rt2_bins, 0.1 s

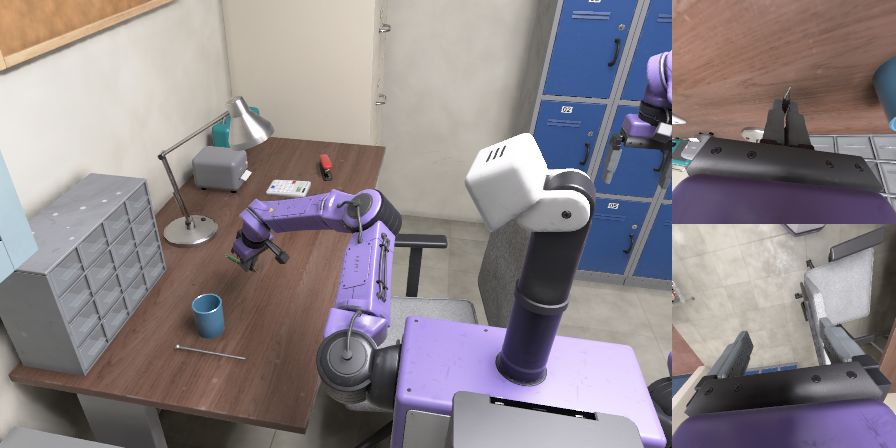R 518 -246 1183, 0 0 -100, 0 100 0, 94. L 537 601 825, 28 33 -90, -85 52 -8, 8. Camera -494 156 1670, 82 16 -55, 20 -98 0

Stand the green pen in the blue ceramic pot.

0 128 128 128 128 128 128 0 122 127 136 114 124 135 255
